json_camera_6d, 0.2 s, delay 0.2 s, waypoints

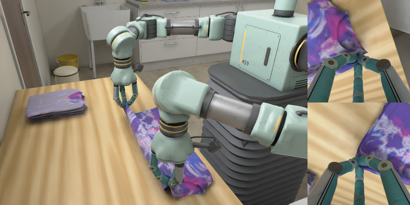R -108 2 917, 0 87 49, 36 45 -82, 0, tips 0 -4 147, 7 3 145, -9 7 146. L 41 187 583, 0 87 49, 36 46 -81, 3, tips 0 5 146, 10 -7 146, -10 -7 146. Base. Camera 509, 0 -87 -49
{"right": {"position": [-0.108, 0.002, 0.917], "rotation": [0.933, -0.175, 0.316, 0.361, 0.452, -0.816], "gripper": 0.000, "thumb": [0.000, -0.004, 0.147], "index": [0.007, 0.003, 0.145], "middle": [-0.009, 0.007, 0.146]}, "left": {"position": [0.041, 0.187, 0.583], "rotation": [0.933, -0.177, 0.313, 0.360, 0.456, -0.814], "gripper": 0.003, "thumb": [0.000, 0.005, 0.146], "index": [0.010, -0.007, 0.146], "middle": [-0.010, -0.007, 0.146]}, "base": [0.000, 0.000, 0.000]}

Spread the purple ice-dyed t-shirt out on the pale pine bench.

{"right": {"position": [-0.123, 0.017, 0.918], "rotation": [0.927, -0.267, 0.262, 0.361, 0.451, -0.816], "gripper": 0.022, "thumb": [0.000, 0.019, 0.132], "index": [-0.017, -0.010, 0.127], "middle": [0.017, -0.009, 0.126]}, "left": {"position": [0.025, 0.202, 0.585], "rotation": [0.928, -0.266, 0.262, 0.360, 0.448, -0.819], "gripper": 0.020, "thumb": [0.000, -0.017, 0.132], "index": [-0.016, 0.009, 0.127], "middle": [0.017, 0.009, 0.126]}, "base": [0.000, 0.000, 0.000]}
